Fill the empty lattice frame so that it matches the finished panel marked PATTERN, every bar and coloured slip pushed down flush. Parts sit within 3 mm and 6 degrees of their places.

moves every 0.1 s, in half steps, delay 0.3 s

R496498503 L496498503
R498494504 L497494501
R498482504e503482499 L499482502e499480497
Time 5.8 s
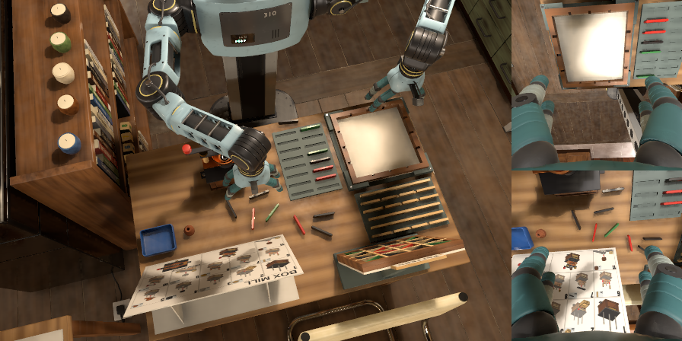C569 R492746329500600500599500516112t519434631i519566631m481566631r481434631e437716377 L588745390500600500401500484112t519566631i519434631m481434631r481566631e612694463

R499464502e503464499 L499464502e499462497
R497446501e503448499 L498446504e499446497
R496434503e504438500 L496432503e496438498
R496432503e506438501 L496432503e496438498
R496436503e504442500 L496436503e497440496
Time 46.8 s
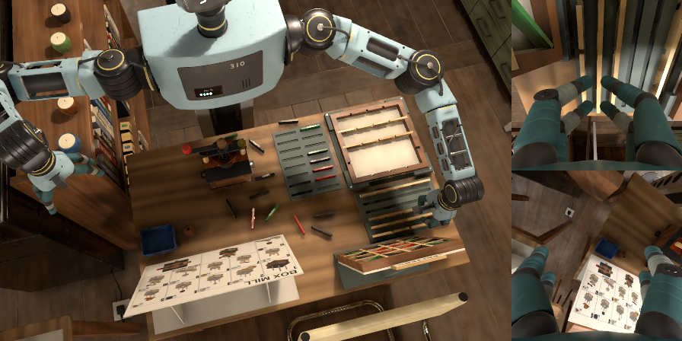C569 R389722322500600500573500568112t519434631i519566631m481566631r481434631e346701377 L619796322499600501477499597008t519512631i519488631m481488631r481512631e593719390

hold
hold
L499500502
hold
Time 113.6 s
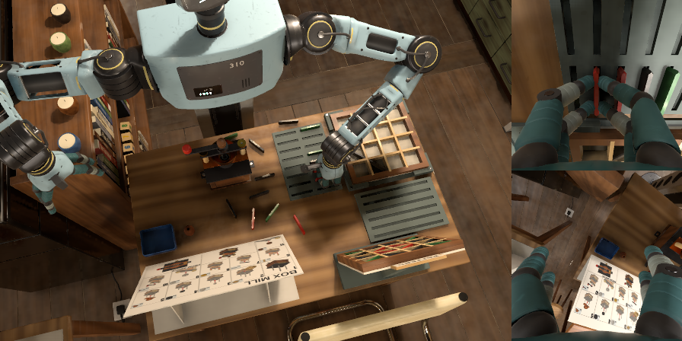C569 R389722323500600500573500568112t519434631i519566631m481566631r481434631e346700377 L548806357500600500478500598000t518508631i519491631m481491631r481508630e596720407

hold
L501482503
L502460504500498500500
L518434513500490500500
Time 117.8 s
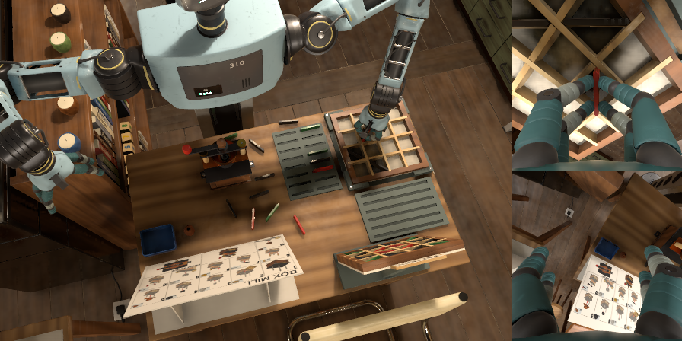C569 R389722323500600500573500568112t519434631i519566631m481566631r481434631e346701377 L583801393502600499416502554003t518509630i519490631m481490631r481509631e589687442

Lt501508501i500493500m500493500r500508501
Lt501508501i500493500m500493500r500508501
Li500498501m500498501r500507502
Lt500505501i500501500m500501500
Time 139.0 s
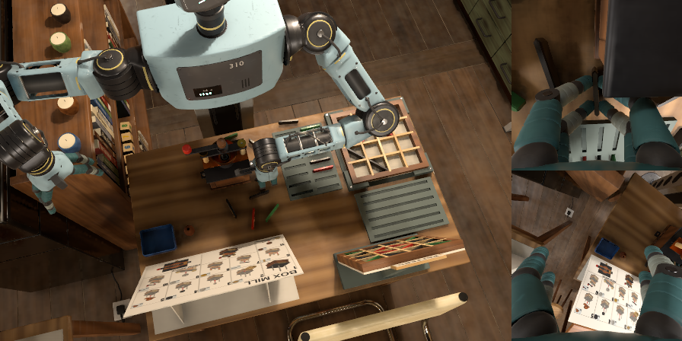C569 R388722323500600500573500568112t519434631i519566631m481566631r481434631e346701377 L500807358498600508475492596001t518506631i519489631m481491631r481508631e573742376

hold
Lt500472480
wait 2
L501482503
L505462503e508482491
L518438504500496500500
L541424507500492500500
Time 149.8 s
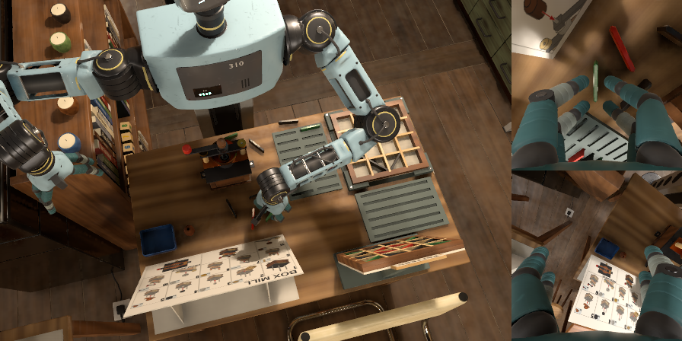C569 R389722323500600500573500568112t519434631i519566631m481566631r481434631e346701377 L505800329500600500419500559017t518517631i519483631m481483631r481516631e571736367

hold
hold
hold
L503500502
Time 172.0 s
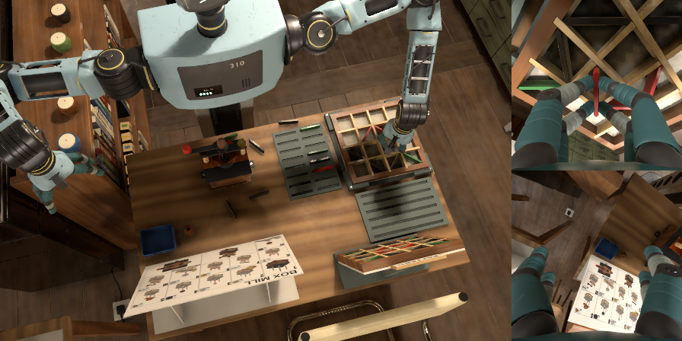C569 R389722323500600500573500568112t519434631i519566631m481566631r481434631e347701376 L600800382505600506416501554000t518507630i519491631m481492630r481508630e593694436

L502504504489500507500
L502504504
L502504504493500503500
Lt501473483m500540465r500461466
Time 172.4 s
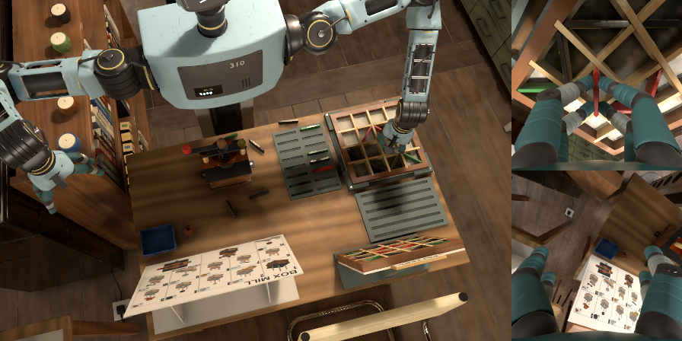C569 R389722323500600500573500568112t519434631i519566631m481566631r481434631e347701376 L600800382503600502416502554000t518507630i519491631m481492630r481508630e593693436

L501502503
hold
hold
hold
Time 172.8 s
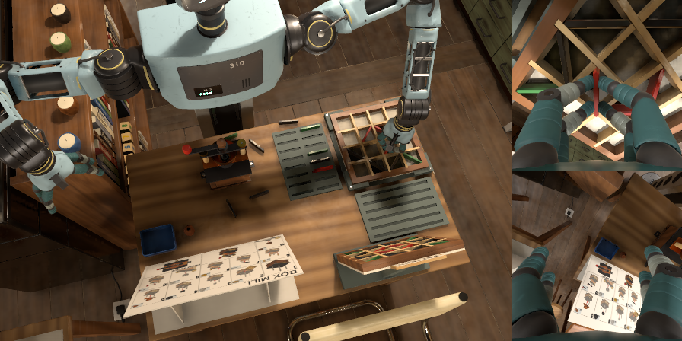C569 R389722323500600500573500568112t519434631i519566631m481566631r481434631e347701376 L600801382502600499416502554000t519507630i519491631m481492630r481508630e592693437

Lt500476486i500538470m500536471r500465472
Lt500490495i500518491m500517491r500483491
Lt500501500i500499500m500499500r500501500
Lt500503500i500497500m500497500r500503500
Lt500504500i500495500m500496500r500504500
Lt500506500i500494500m500494500r500506500
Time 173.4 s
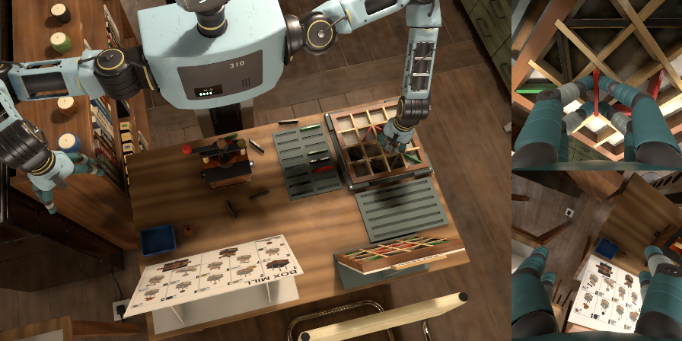C569 R389722323500600500573500568112t519434631i519566631m481566631r481434631e347701376 L600801382502600499416502554001t519508630i519491631m481491630r481508630e592693437

Lt500506500i500493500m500493500r500507500
Lt500505501i500493500m500493501r500507501
Lt500504501m500497501r500507501
Lt500503501i500498500m500500501r500506501
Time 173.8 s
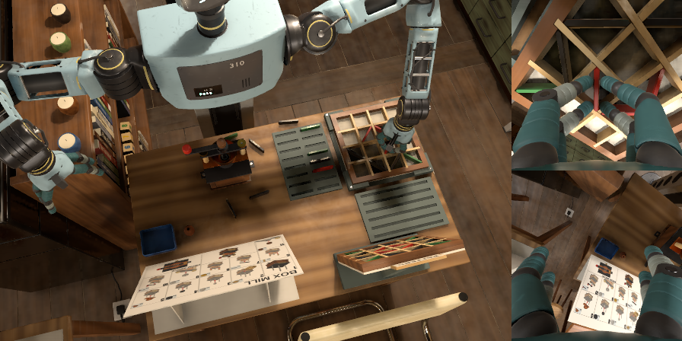C569 R389722323500600500573500568112t519434631i519566631m481566631r481434631e347701376 L600801382502600499416502554010t519513630i519487631m481487630r481512630e592693437

Lt500503501i500501500r500505501
Lt500503501r500504501
Lm500501500r500502502
Lm500502500
hold
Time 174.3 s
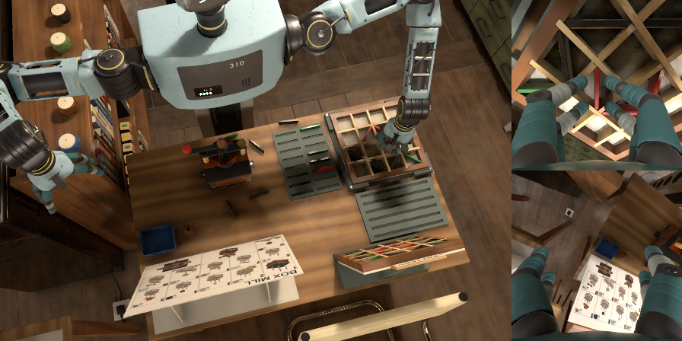C569 R389722323500600500573500568112t519434631i519566631m481566631r481434631e347701376 L600801382502600498416502554019t519517631i519482631m481482631r481519630e592693437

Lt500501501m500501500r500501502
L499498502r500501501
L498488503t500500501m500499500r500501501
L494480506t500499500
L483480513501500503500t500498499r500499499
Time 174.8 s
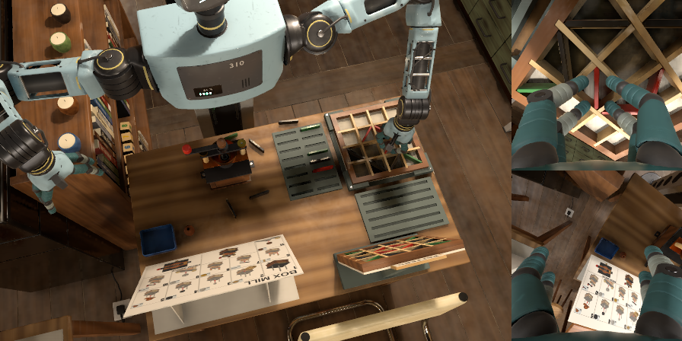C569 R389722323500600500573500568112t519434631i519566631m481566631r481434631e347701376 L600801382502600499416502554020t519518631i519483631m481484631r481518631e592693437

L476492516r500498499
L480508513
L489518507502500501500
L496520502
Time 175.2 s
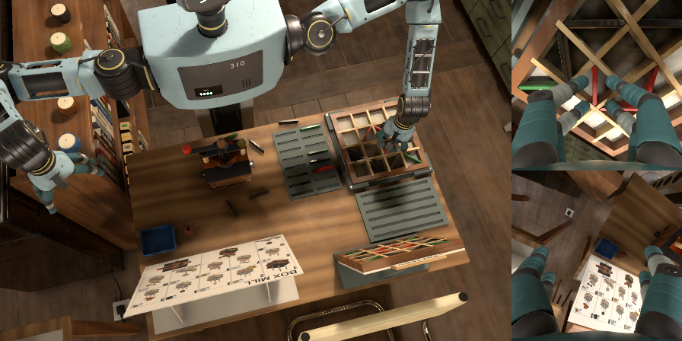C569 R389722323500600500573500568112t519434631i519566631m481566631r481434631e347701376 L599798383501600499416502554019t519518632i519483631m481483631r481519632e591691439

L499516502
hold
hold
hold
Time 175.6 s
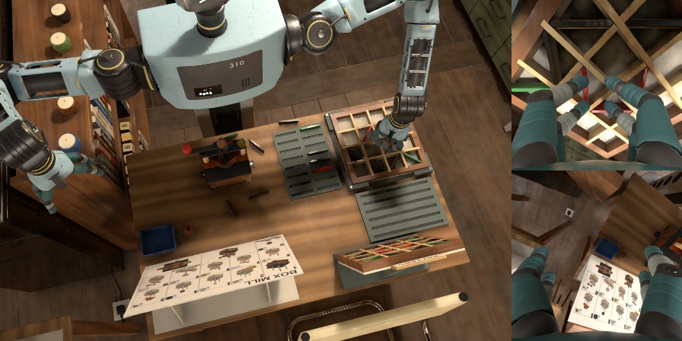C569 R389722323500600500573500568112t519434631i519566631m481566631r481434631e347701376 L597801384500600500416500554018t519517631i519483631m481483631r481517631e592691438

hold
L497488501
L489472495i500501501
L458460484499504502500
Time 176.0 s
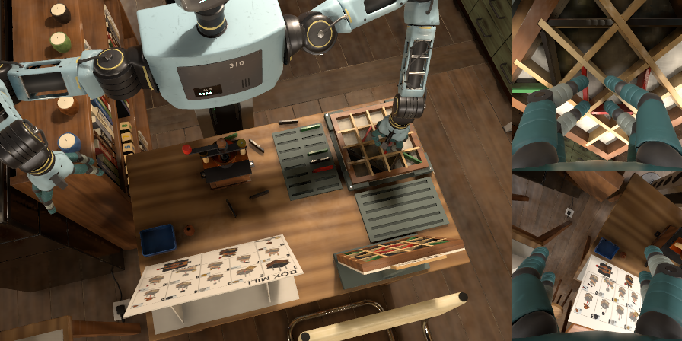C569 R388722323500600500573500568112t519434631i519566631m481566631r481434631e347701377 L597801384501600500416501554018t519517631i519483631m481483631r481517631e592692438

L424456471502510501500i500500501m500501500r500499500e497504508
L388468456502516501500t500495499i500506498m500507498r500492498e510520487
L366482447502522504500t500499500i500502500m500501500r500499500
L353494441502526504500t500495498i500509497m500508497r500492497
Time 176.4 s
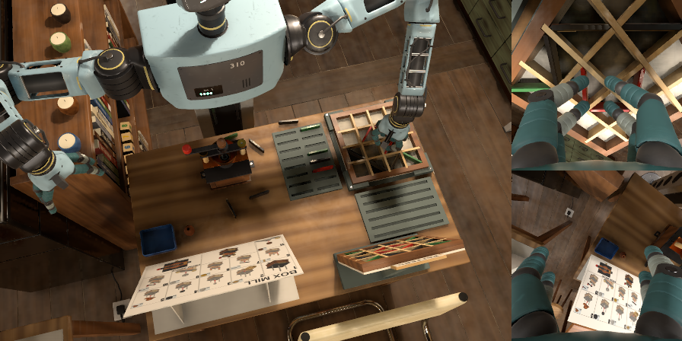C569 R389722323500600500573500568112t519434631i519566631m481566631r481434631e347701376 L593797383500600500416500555017t519517631i519483631m481483631r481517631e591690440

L349498439502528504500t500501500i500499500m500499500r500502500
L347498440502530504500m500499501
L347498440502532504500t500502501
L346498441502534504500i500498501m500498501r500502501
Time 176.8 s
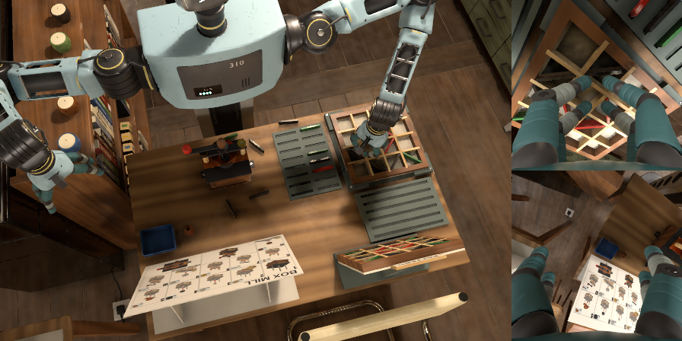C569 R389722323500600500573500568112t519434631i519566631m481566631r481434631e346701377 L572794374499600501424498565009t519513630i519488630m481488630r481512630e595698431

L347498440502534504500
L347500440502534504500e469602346
L347498440502534504500e447594340
L346498441502532504500e427584341
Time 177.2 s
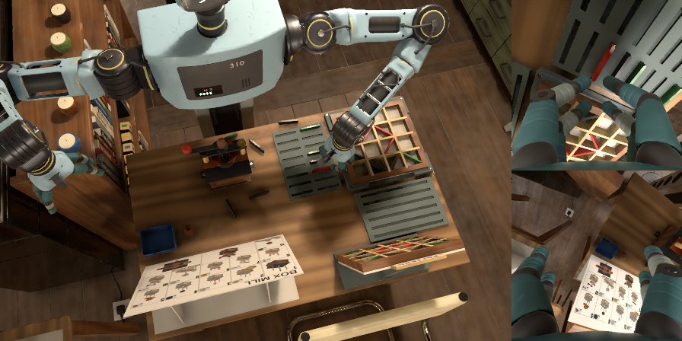C569 R389722323500600500573500568112t519434631i519566631m481566631r481434631e346701377 L550794365498600503435496576013t519515631i519486631m481486631r481515630e598710416

L346498441502530504500e408574349
L347500442501528503500e394562361
L354506447501524503500
L383520458501518503500
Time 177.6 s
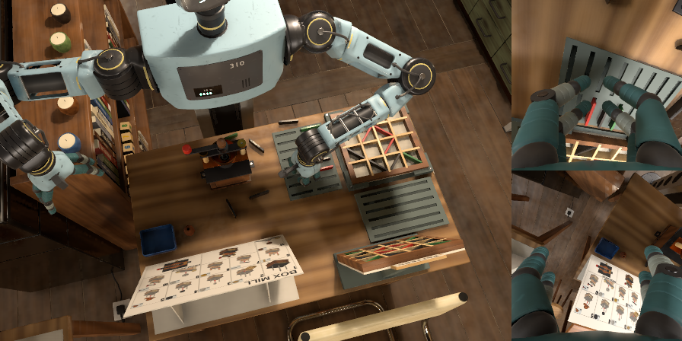C569 R389722323500600500573500568112t519434631i519566631m481566631r481434631e347701377 L525794355497600506450493587014t519515631i519485631m481485631r481515631e591727391

L416534471501512503500
L455534486
L480524495
hold
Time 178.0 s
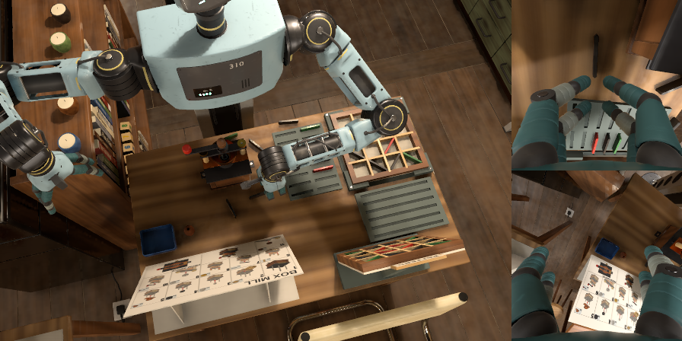C569 R388722322500600500573500568112t519434631i519566631m481566631r481434631e346701377 L502795346498600508463492593014t519515631i519485631m481485631r481515631e574736370

hold
hold
hold
hold
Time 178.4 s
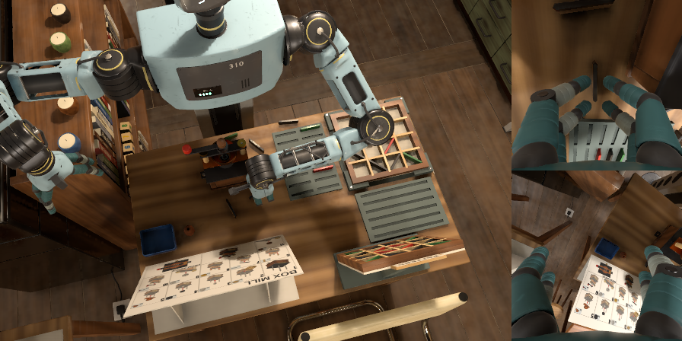C569 R388722323500600500573500568112t519434631i519566631m481566631r481434631e346701377 L496800343497600509466491594014t519515631i519485631m481485631r481515631e568739367

hold
L503500502
L505500503
hold
hold
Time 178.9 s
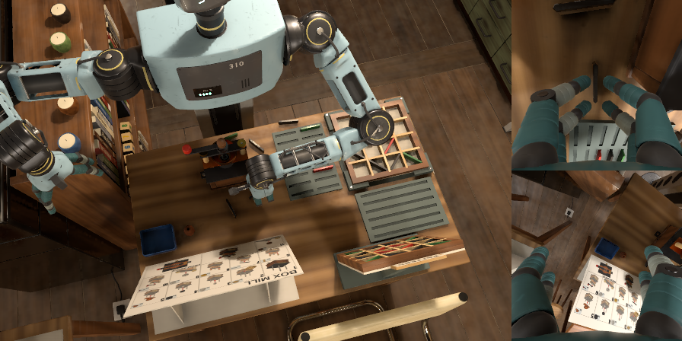C569 R388722323500600500573500568112t519434631i519566631m481566631r481434631e346701377 L496800343497600508466491594014t519515631i519485631m481485631r481515631e568739367

hold
L499512502i500501500m500501500r500499500
L496526502t500496499i500507498m500507498r500494498
L498534503t500500501i500501500m500501500r500499500
